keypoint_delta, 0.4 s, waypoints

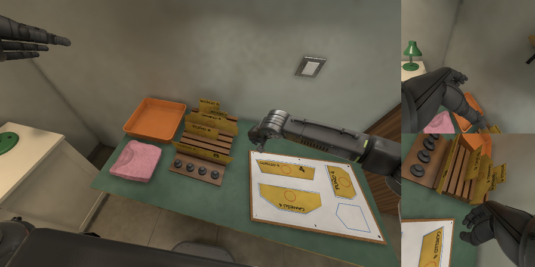R 242 551 381, 46 89 -3, -55 31 78, 13, tips 12 26 104, 19 52 105, 5 52 105, -8 34 55, -18 33 50. L -270 123 318, 55 46 69, 81 -11 -58, 81, tips 13 10 103, 18 -89 104, 3 -89 105, -11 -90 102, -24 -88 86. Base. Camera 1559, 0 79 62, 100 0 0

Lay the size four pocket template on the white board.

R504469566403536504425516517t500500500i500500500m500500500r500500500l500500500 L500500500 B500500500
